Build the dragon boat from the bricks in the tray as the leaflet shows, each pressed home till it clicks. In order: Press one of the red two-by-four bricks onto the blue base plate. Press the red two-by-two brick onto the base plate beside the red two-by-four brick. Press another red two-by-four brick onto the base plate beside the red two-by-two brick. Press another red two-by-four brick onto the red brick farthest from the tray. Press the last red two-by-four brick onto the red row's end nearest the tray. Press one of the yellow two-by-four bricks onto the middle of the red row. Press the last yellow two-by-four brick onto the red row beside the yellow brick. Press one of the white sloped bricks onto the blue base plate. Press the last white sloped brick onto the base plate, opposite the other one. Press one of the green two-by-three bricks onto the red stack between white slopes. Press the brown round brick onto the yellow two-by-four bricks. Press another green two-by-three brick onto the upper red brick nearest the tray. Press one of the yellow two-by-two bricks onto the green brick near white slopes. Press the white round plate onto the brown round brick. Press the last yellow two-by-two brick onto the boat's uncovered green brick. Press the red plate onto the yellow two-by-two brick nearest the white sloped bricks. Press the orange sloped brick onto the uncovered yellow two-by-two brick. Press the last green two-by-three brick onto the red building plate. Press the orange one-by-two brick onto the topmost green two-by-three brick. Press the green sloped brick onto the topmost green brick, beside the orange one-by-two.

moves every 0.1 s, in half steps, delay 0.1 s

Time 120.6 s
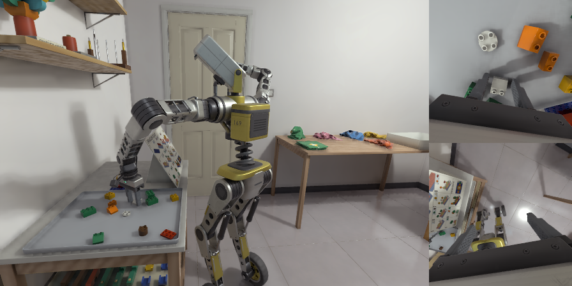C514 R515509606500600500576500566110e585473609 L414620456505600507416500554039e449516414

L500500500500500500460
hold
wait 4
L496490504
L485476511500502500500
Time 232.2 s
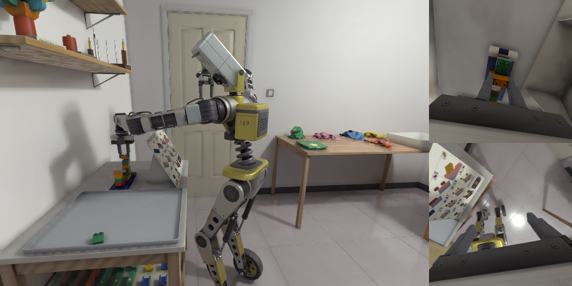C514 R489509597500600500555500584110e555473620 L376592528500600501599500514030e419534470

L500512500
L503518499
L503524499
L503532497498500499500
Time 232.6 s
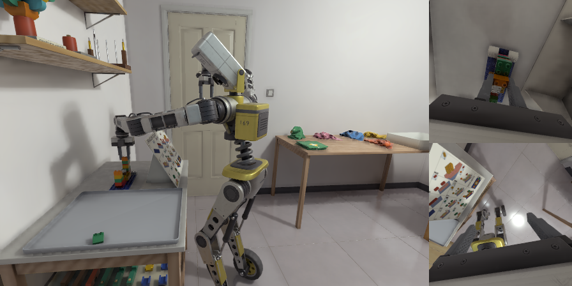C514 R489509597500600500555500584110e555473620 L376594528500600501599500514030e420535470

L503544497497500497500
L503546497
hold
hold
hold
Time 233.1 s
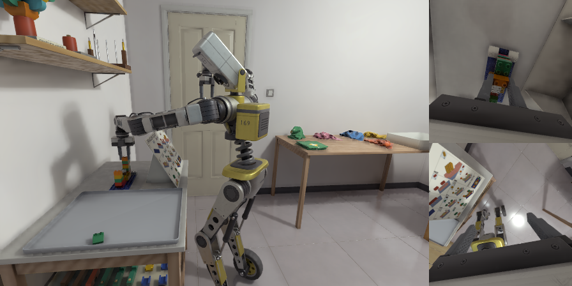C514 R490509597499600500555500584110e555473620 L376594528500600501599500514030e420535471

L501524498499500497500
L500506500500500500514
L500502500
L500500500
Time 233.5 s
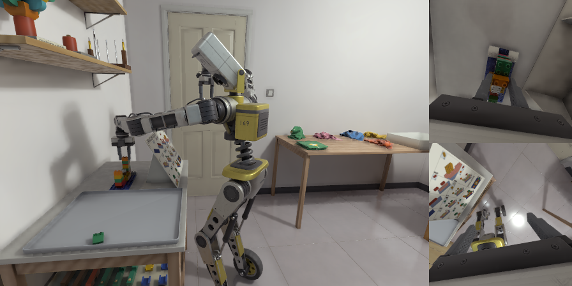C514 R489509597500600500555500584110e555474620 L376594528500600501599500514044e420535470

hold
hold
hold
L500486500
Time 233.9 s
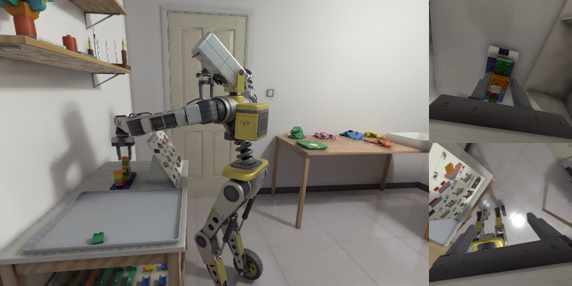C514 R489509597500600500555500584110e555473620 L376594528500600501599500514044e420535470

L501474498
L501468492
L506470479
L511478453500498500500
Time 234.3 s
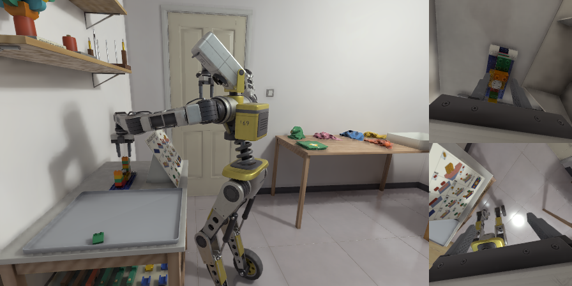C514 R489509597500600500555500584110e555473620 L376588526500600501599500514044e419532467

L515486424500494500504
L519492407499494497500
L522496399499494497500
L522498397500494500500
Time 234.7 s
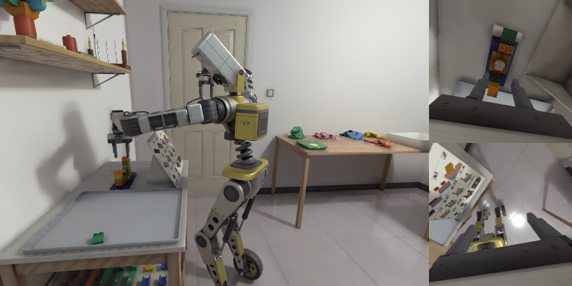C514 R489509597500600500555500584110e555473620 L380585507500600500598500518048e421531448

L523500396500494500500
L523500396500494500500
L523502396499494497500
L522502397499494497500
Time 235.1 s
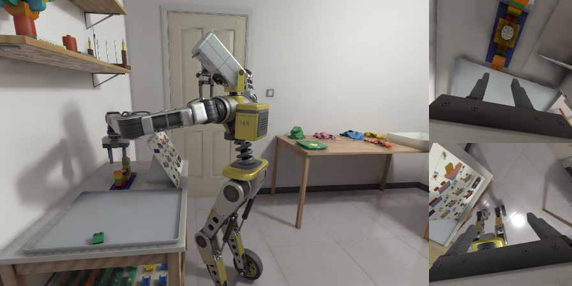C514 R489509597500600500555500584110e555473620 L385585485500600500597500522048e430528428

L522504397500494500500
L523504396500492500500
L521506395500492500500
L520508397500494500500
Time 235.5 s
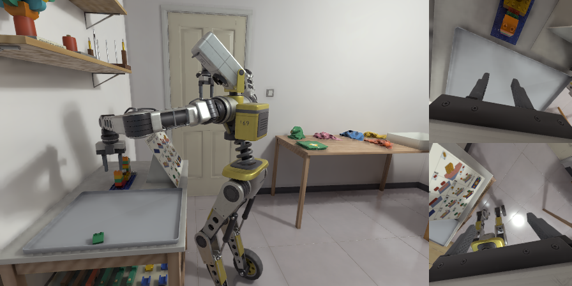C514 R489509597500600500555500584110e555473620 L391587459499600501596500528048e442523412

L522508397499494497500
L522510397499494497500
L522512397500494500500
L522514397500494500500
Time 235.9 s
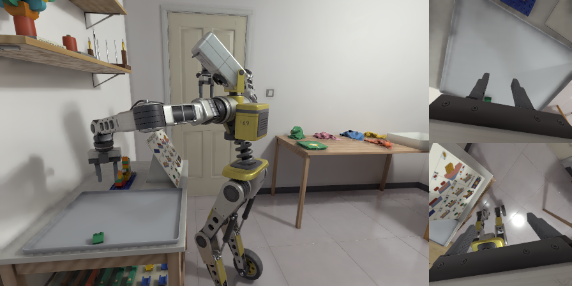C514 R489509597500600500555500584110e555473620 L395589440500600500595500532048e455515403

L522518397500494500500e547478477
L522524399500494500500
L521526401500494500500
L521534401498494499500
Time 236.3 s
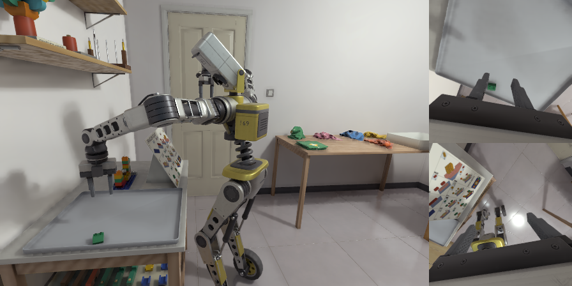C514 R489509597500600500555500584110e555473620 L400593418500600501593500536048e464511399

L519544407498494499500
L515556423500496500500
L513560441499496502500
L509556465
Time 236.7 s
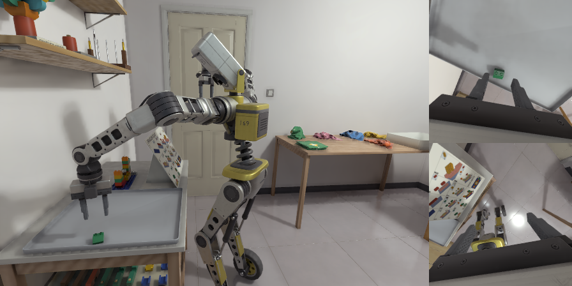C514 R489509597500600500555500584110e555473620 L403604401500600500592500539048e464511399

L504544484
L499528496
L499512502
hold
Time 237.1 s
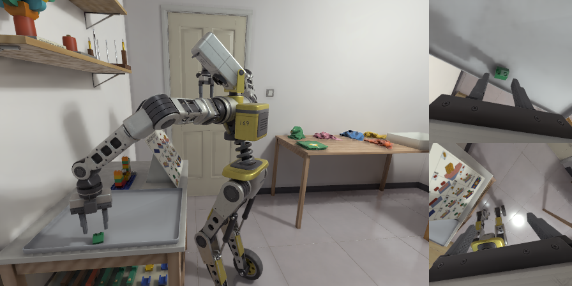C514 R489509597500600500555500584110e555473620 L404611399500600500592500540048e461513400

L500500500
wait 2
L502514501
L503528499
L503536499500502500500
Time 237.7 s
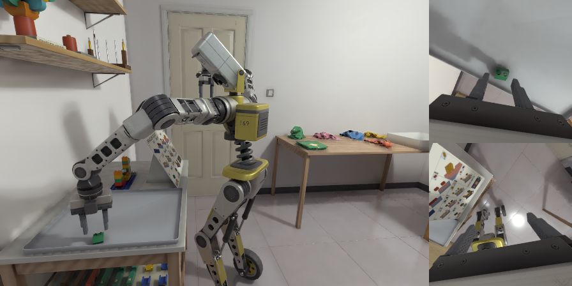C514 R489509597500600500555500584110e555473620 L404613399500600500592500540048e460514400

L503536499
L503526499
L500516500
hold
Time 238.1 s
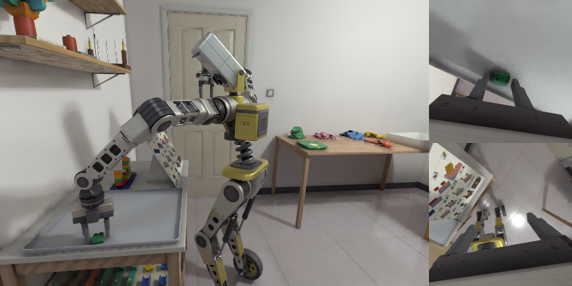C514 R489509597500600500555500584110e555473620 L404620398500600500592500539048e457516402

hold
hold
L500500500500500500460
L500500500500500500460
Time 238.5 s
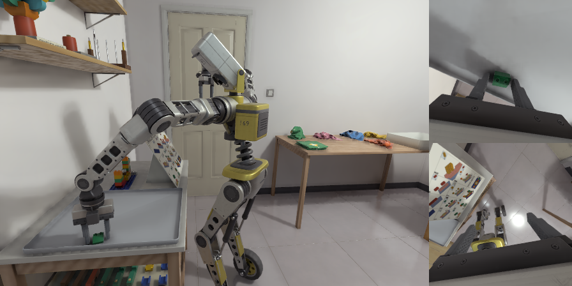C514 R489509597500600500555500584110e555473620 L404620398500600500592500539039e457516402

L500500500500500500460
hold
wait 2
L500488500
L499470502
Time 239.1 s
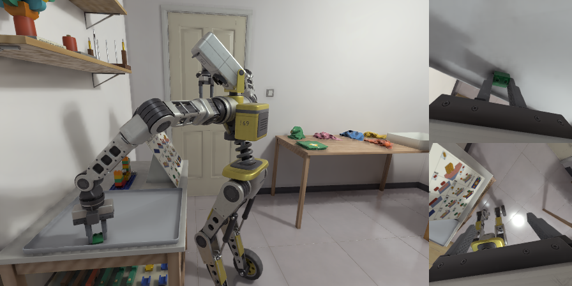C514 R489509597500600500555500584110e555473620 L404619398500600500592500539030e458515402

L498444512500494500500e528482487
L496426524501486498500e535482485
L491420543501472498500
L486426563500460500500
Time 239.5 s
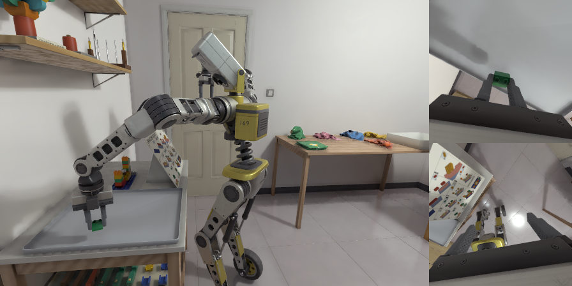C514 R489509597500600500555500584110e555473620 L403605404500600500587500549030e464512399

L482436579500452500500
L481448589500446500500
L480458595500442500500
L479466599501440498500
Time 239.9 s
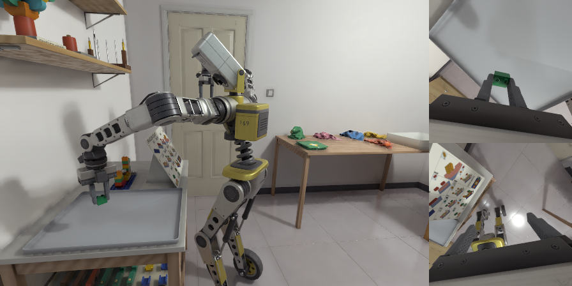C514 R489509597500600500555500584110e555473620 L399593422500600499562501578030e462511400

L478472601501438498500
L478476603500438500500
L478480603499438502500
L480484603500436500500
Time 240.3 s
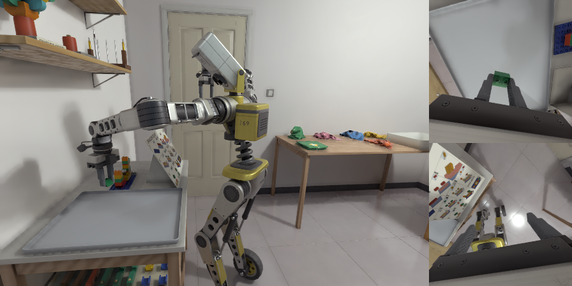C514 R489509597500600500555500584110e555473620 L394587444500600499521501598030e452517405

L478486603500436500500
L476488602500436500500
L478490603502436501500
L479492605502436501500e441526564
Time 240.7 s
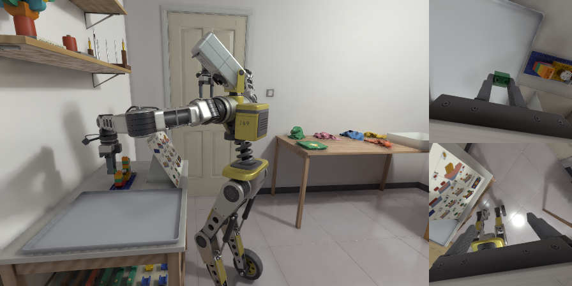C514 R489509597500600500555500584110e555473620 L390585467500600500474500597030e440525415

L477494604500436500500e442520571
L477496604500436500500
L478498603499436502500
L478498603499436502500
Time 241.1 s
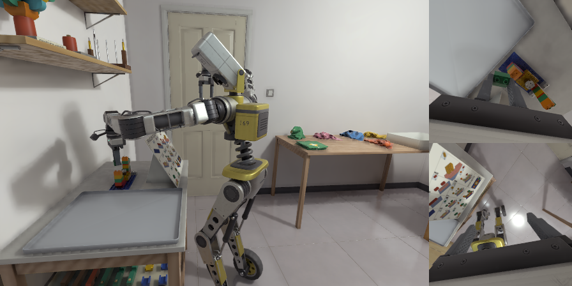C514 R489509597500600500555500584110e555473620 L385583489500600500433500574030e428529432

L479498605500436500500
L479500605500436500500
L478500603500436500500
L478502603500436500500
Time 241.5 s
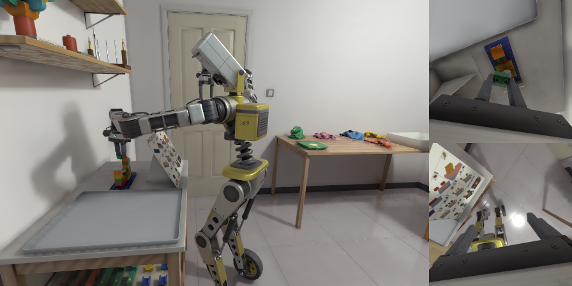C514 R489509597500600500555500584110e555473620 L380583512501600499406501535030e420532453

L478504601499438502500
L481508593499444502500
L484512573501456503500
L488518551501468503500
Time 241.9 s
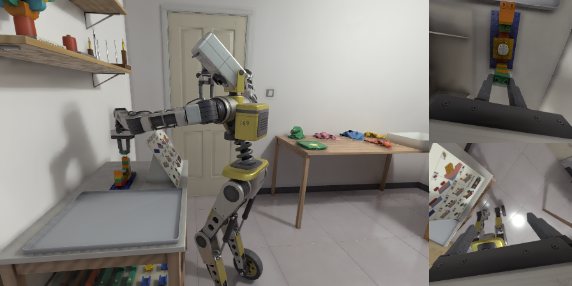C514 R489509597500600500555500584110e555473620 L376585533500600499400500492030e419533475

L492526527500482500500
L497532509
L500526500
L501514498
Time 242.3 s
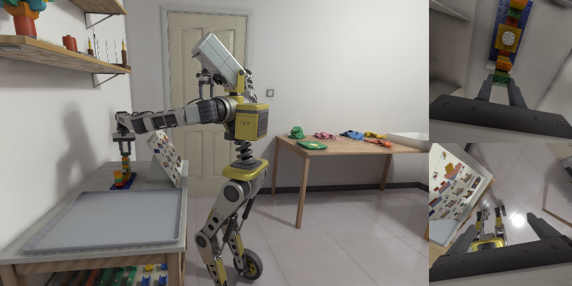C514 R489509597500600500555500584110e555473620 L375591535501600499401501487030e420534480

hold
hold
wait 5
L499504496502500501500
L500508494
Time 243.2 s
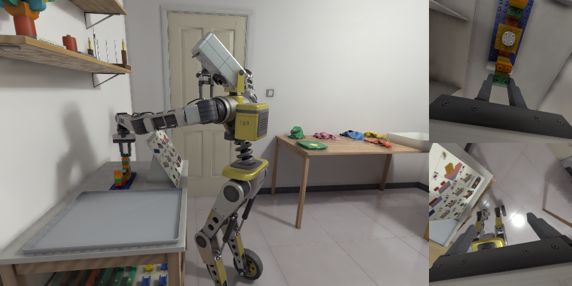C514 R489509597500600500555500584110e555473620 L375591535501600499401501487030e420535479

L501510496502500501500
L500512500
L501520498
L503526497499500497500
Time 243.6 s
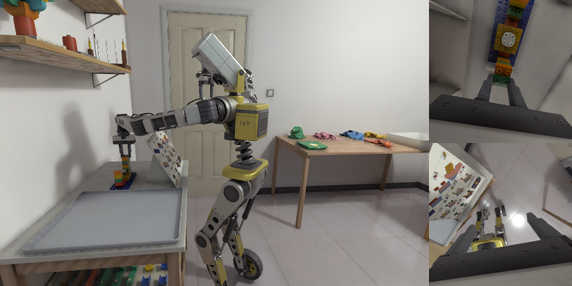C514 R489509597500600500555500584110e555473620 L375594534500600501401500487030e421536478

L505534493
L505544491497500497500
L505546491
hold
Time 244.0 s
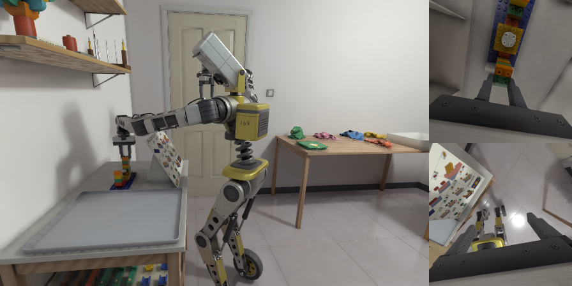C514 R490509597499600500555500584110e555473620 L375594534500600500401500487030e421536479

hold
hold
L504524495499500497500
L501506498498500499513
L500502500
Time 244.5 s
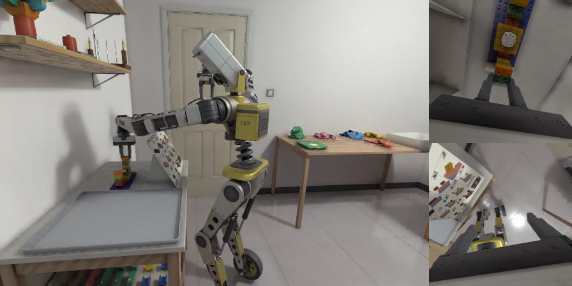C514 R489509597500600500555500584110e555474620 L375594534500600501401500487030e421536478

L500500500
hold
hold
hold
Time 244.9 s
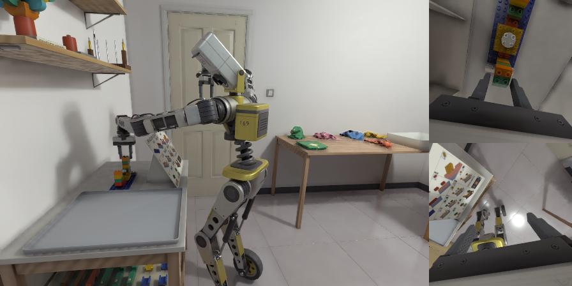C514 R489509597500600500555500584110e555473620 L375594534500600500401500487043e421536478

L500486500
L500470500
L501446498
L500428494500500500540
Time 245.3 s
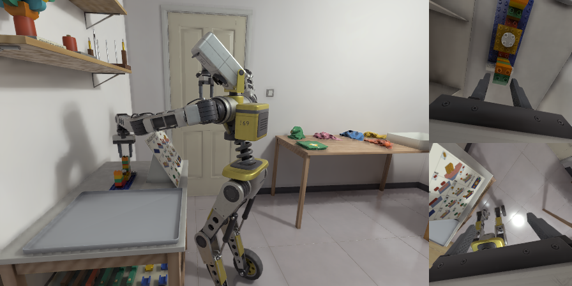C514 R489509597500600500555500584110e555473620 L375590534500600500401500487043e420534478

L502418477500500500540
L504420459501500498540
L505436438501500498533
L507458428
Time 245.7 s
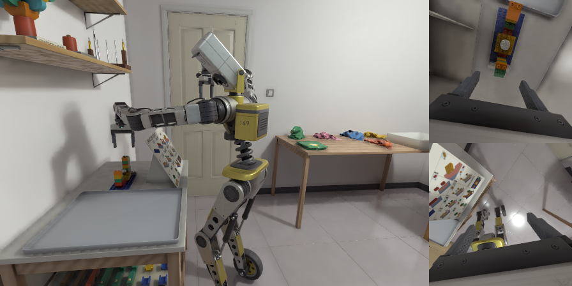C514 R489509597500600500555500584110e555473620 L376573528500600500401500487100e418527468

L506476436
L504488455
L502496477
hold
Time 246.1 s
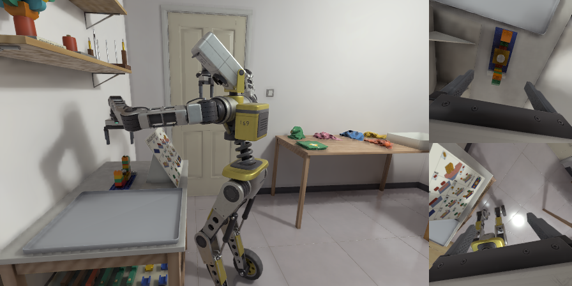C514 R489509597500600500555500584110e555473620 L377568516501600500401501487109e419527458

hold
hold
hold
hold
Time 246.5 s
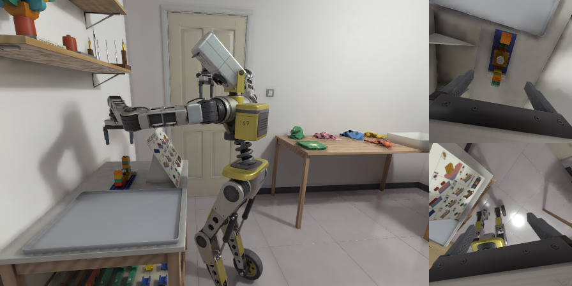C514 R489509597500600500555500584110e555473620 L377568516501600500401501487109e419527459

hold
hold
hold
hold
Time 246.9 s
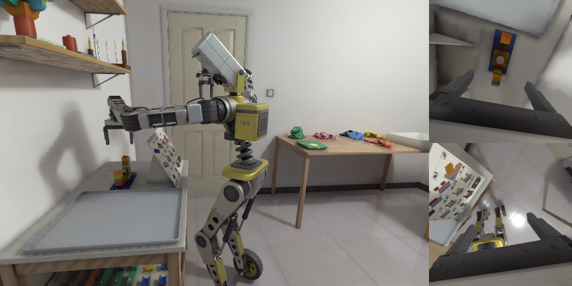C514 R489509597500600500555500584110e555473620 L377568516501600500401501487109e419527459

done
